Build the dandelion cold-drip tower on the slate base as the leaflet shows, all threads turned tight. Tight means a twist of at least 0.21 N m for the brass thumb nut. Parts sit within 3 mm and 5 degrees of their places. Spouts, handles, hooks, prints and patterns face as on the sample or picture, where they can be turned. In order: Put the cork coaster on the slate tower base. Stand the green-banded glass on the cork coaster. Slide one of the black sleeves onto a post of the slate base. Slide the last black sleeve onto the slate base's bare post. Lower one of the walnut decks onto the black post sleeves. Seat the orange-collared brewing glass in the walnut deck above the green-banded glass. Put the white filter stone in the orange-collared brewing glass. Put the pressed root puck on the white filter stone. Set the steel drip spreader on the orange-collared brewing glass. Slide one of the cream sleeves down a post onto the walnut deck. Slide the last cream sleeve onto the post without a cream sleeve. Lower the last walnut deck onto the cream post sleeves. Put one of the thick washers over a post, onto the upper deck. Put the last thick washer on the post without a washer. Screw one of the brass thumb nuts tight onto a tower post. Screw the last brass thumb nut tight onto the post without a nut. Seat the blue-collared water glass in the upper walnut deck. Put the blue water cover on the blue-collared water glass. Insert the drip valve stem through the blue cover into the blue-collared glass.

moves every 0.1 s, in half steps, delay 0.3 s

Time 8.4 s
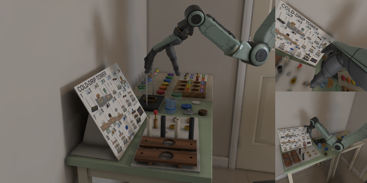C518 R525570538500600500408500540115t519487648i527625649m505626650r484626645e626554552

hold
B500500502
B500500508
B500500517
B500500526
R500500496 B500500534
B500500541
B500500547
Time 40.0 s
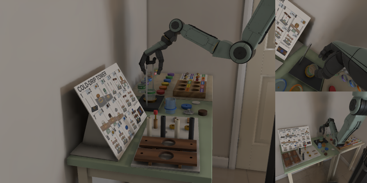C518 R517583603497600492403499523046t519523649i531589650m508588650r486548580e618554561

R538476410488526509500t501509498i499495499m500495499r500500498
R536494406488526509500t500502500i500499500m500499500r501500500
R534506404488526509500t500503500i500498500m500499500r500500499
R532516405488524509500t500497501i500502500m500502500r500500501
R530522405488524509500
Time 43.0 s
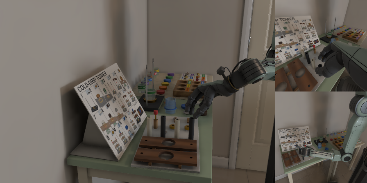C518 R552602497446583485473500596032t520530649i530582650m508582650r487548580e650561542

hold
hold
hold
Rt500501500
Rt500505500i500497500m500496500
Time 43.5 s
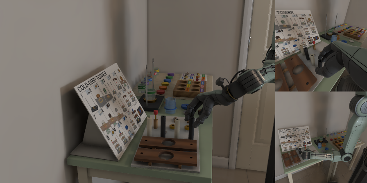C518 R552610497446583485472500596032t520530649i530582650m508582650r487548580e651561542

Rt500508500i500493500m500492500
Rt500510500i500490500m500490500
Rt500504500i500494500m500495500
Rt500504500i500496500m500496500
Rt500501499i500501500m500499499
Rt500507498i500498500m499497499r500500498
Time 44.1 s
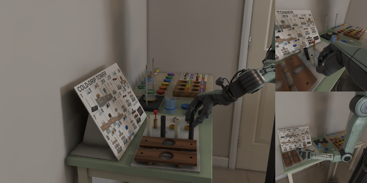C518 R552610497447583485472500596018t520538649i531576650m508574650r487548580e651561542

Rt501511497i499496499m499495498r500500496
hold
Rt501510497i499495498m500493497r500500496
Rr500500497
Rr500500497
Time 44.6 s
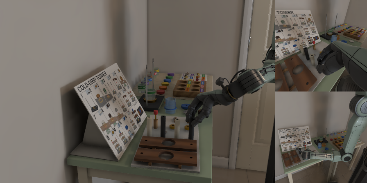C518 R552610497447583485472500596012t520541648i530572650m508573650r487549577e651561542

Rt500510497m500493498r500501497
R500490500
R500474500r500501497
R498454502
R498434506r500501497
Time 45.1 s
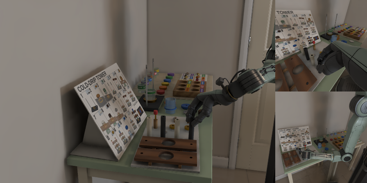C518 R552610497447583485472500596012t520541648i530571649m508572650r487549572e651561542

R495420522500496500500
R490414542500490500500t501512497i499495499r500501498
R485416563500486500500t501514496i499494498m499493497r500501499
R481426577500484500500
R481438579500484500500t501512496
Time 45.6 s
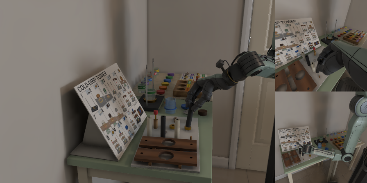C518 R551593500447583483470500595011t520541648i530571649m508571650r487551568e652561543

R481448577502484500500
R481456575502484500500
R481464573502484502500
R483468571502486502500
R483472569502486500500
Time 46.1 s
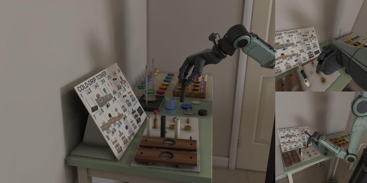C518 R546575520452584475455501589010t520542648i530571649m507571650r487551567e660560547

R483474567502486500500
R483474567502486500500
R483476567502486500500
R481478569502486500500
R481478569500486500500
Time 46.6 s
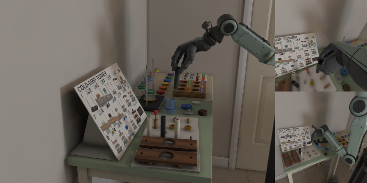C518 R541567539457584468442501581010t520542648i530571649m507571650r487551567e663560543

R481480573500486500500
R481480579502484500500
R480478585504482498500
R476476593504480498500
R474476599502480500500
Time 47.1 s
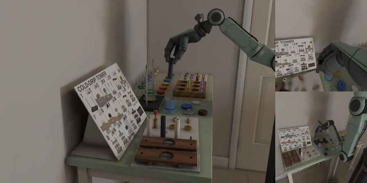C518 R536561558462585462430501572010t520542648i530571649m507571650r487551567e653561540

R474478603502478500500
R475478605502478500500
R473480605502478498500
R472482603502478498500
R472484603502478500500
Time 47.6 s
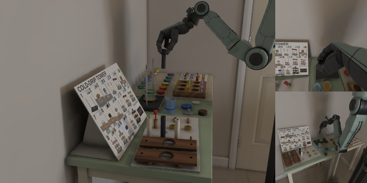C518 R530555585471586457417500556010t520542648i530571649m507571650r487551567e632559553

R474486603504478500500
R474488601504478500500
R476490593502480500500
R481496573502484500500
R488502549502490500500
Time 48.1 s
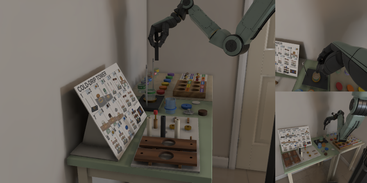C518 R523550614483586453407501536010t520542648i530571649m507571650r487551567e615548577

R495502522
hold
Rt500509498i500496499m500494498
R500500498502500502500t500508498m500495498
hold
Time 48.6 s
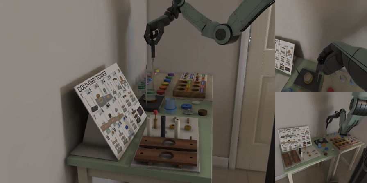C518 R520550628488587451403501525010t520542648i530571649m507571650r487551567e607537592

R500500500500500500500t500507498i499497499
R500500500504500500500m500496498
R502500496514500501500t500506498
R504498494518500501500
R504498494512500499500
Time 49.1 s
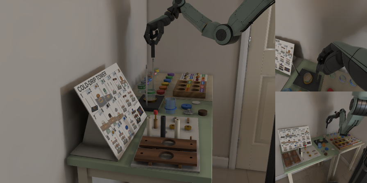C518 R520550628488587453403500525011t519541648i531571649m508571650r487551567e608537592

Rt500508498
Rt500509498i499496499m500495498
hold
R500502500
R500504500502498500500
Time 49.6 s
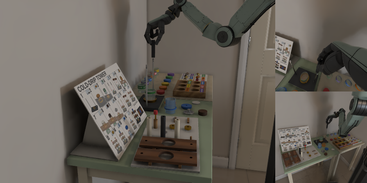C518 R520550628487591461403497525011t519541648i530571649m508571649r487551567e608539589

R498508500t500507498
R498510500i500497499m500496498
R500512500
R500512500t500506498
R500512500
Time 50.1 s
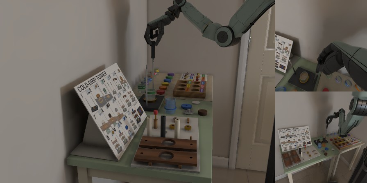C518 R520551628488592462403497524011t519541649i530571650m508571650r487551567e608539589

R500510498
R502508498t500507498
Rt501508498i499496499
R500502500t501509498m500495498
hold
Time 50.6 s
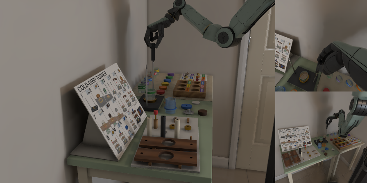C518 R520554628488592462403497524011t519541648i531571649m508571649r487551567e609540588

hold
R500504500
R502510500t500507498i499497499m500496498
R502512500t500506498
R500510500
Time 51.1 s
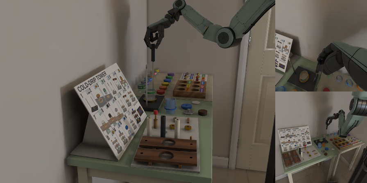C518 R520555628488592462403497524011t519541649i530571650m508571649r487551567e609540588

R500506500
hold
Rt501508498
hold
R500504500i500496499
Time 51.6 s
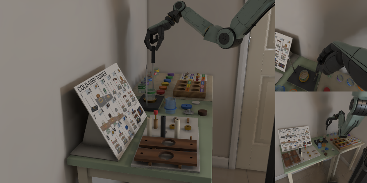C518 R520558628488592462403497524011t519541648i530571650m508571649r487551567e610541587

R500522500
R498544500
R498562498
R500570498502500498500
R500574500
R500574500
R500576500
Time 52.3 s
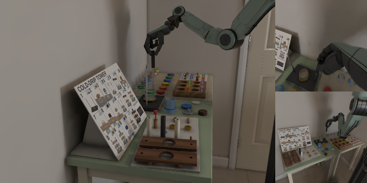C518 R520566628488592462403497524011t520541648i531571650m508571649r487551567e611543585

R500574500t501509497
R500574500t501510497i499496498m500495498
R500574500t501511497i499495498
R500572500
R500564500t501513496m499494498
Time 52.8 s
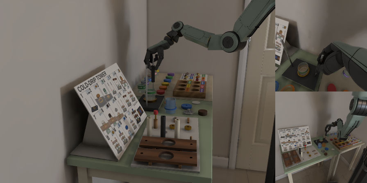C518 R520587628489592462403498524011t520541648i531571650m508571649r487551567e613545583

R500546500i499494498
R500526500
R500512500t501511497i499496499m500495498
Rt501508498i499497499m500496498
Rt501510497i499496499
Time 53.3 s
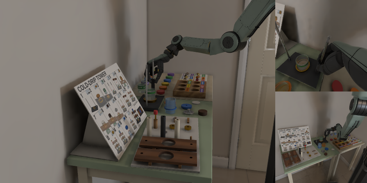C518 R520605628489592462403498524010t519541648i531571649m508571649r487551567e613545583

Rt501511497i499495498m500495498
Rt501509498i499496499m500496499
Rt500503500i500499500m500499500
Rt500499500i500501500m500501500
hold
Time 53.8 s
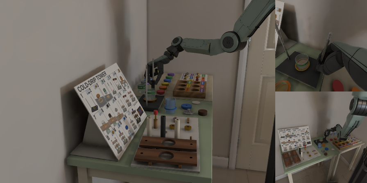C518 R520606628488592463403498524011t520541648i531571649m508570649r487551567e613545583

Ri500501500m500502500
Rt500499500i500501500
Rt500497500i500504500m500504500
Rt500493500i500507500m500507500r500499503
Rt500492500i500508500m500508500r500499506
Rr500499506
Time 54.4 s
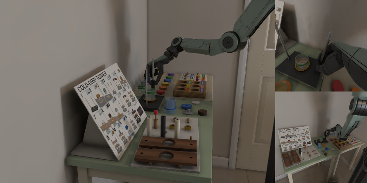C518 R520607628488592463403498524015t520539649i531573650m508572649r487551567e613545583

Rr500499507
Rm500501500r500499506
R500494500r500499505
R500476500r500499503
R500454500
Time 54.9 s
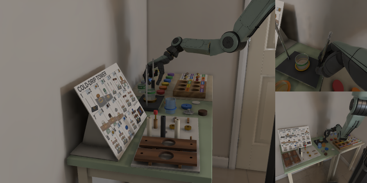C518 R520607628489592463403498524031t520531649i531581649m508581649r487550574e613545583

R500426500
R500406498
R500396500
R500394500498500500500
R500392500
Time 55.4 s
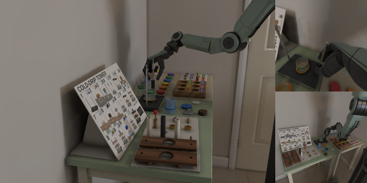C518 R520597628488592463403497524032t520530649i531581649m508581649r487548579e614545582

R500398492498502500500
R502430456498508500500
R504468414496514500500
R503492392494518500500
R503500390494520500500
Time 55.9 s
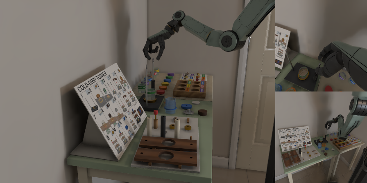C518 R520568627487592463403497526032t520530649i531581649m508581649r487548579e612544584

R505508392494520502500
R505512394494520502500
R505512394494520500500
R505512394494518502500
R505516394494518502500
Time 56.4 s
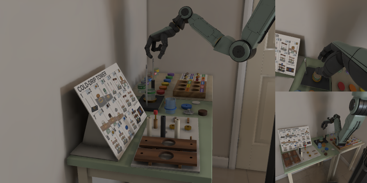C518 R521564600480590462409497542032t520530649i531581649m508581649r487548579e621554565

R505518394494518502500
R503520394496520502500
R503522396496520502500
R506522398494518502500
R506522402494518502500
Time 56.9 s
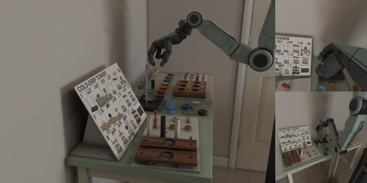C518 R522568571471588463419498559032t520530649i531581650m508581649r487548579e635560547

R504524406496518504500
R504526406496516504500
R504530406496516502500
R504534408496518502500
R504538408496518502500
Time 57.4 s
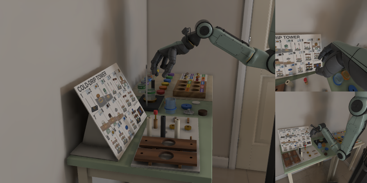C518 R523574543462586467432498573032t520530649i531581649m508581649r487548580e647561541

R504544406494518502500
R502552410494518504500
R502564418496518502500
R503566436496514502500
R502558462496510502500
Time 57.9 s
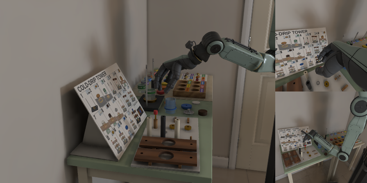C518 R524584517455584471445499584032t520530649i531581650m508581649r487548579e647561540

R501542484498506500500
R502518494
hold
R500500502
R500500502500500500500
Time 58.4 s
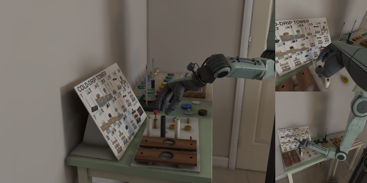C518 R524600503449583476456500590032t520530649i531581649m508581649r487548580e643561536

hold
hold
R498520500
R498540500
R498546500
R500540500
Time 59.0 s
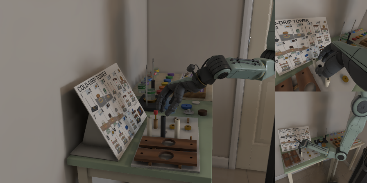C518 R524600503449583476456500590032t520530649i531581649m508581649r487548580e643561537

R500524500
hold
hold
hold
hold
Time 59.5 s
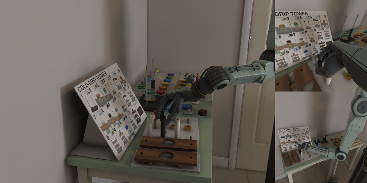C518 R524610503449583476456500590032t520530649i531581649m508581649r487548580e642561536

Rt500504500i500498500m500497500
Rt500507500i500495500m500494500
Rt500510500i500491500m500491500
Rt500504500i500491500m500496500
Rt500504500i500496500m500495500
Rt499500500i500501500m500499500
Rt500506498i499500499m500498499r500500499
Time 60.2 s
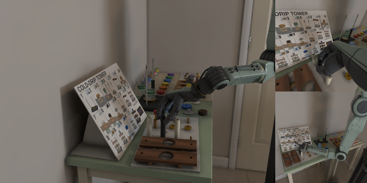C518 R524610503449583476456500590017t520538649i531575650m508574650r487548580e642561536

Rt501512497i499496499m500496498r500500496
Rt501515495i499494498m500494497
Rt501512496m499493497r500500496
Rt501512496i499494498m499492497r500500497
Rr500500497
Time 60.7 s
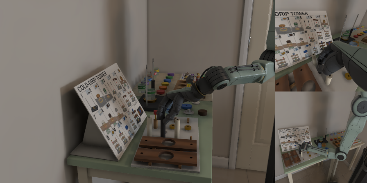C518 R524610503449583476456500590012t520541648i530572649m508573650r487548577e642561536

Rr500501497
Rr500501497
hold
R500494500r500501497
R500482500
